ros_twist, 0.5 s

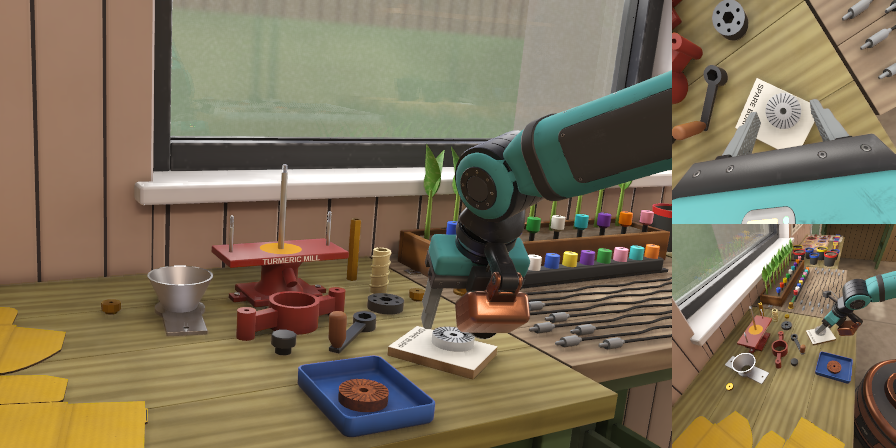R 594 84 51, 43 -9 -90, -21 -98 0, 70. Camera -184 552 372, 91 -34 -23, -34 -94 7

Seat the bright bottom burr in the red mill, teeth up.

twist: {linear: {x: 0.000, y: 0.004, z: -0.023}, angular: {x: 0.00, y: 0.00, z: 0.00}}
gripper: {position: 0.070}
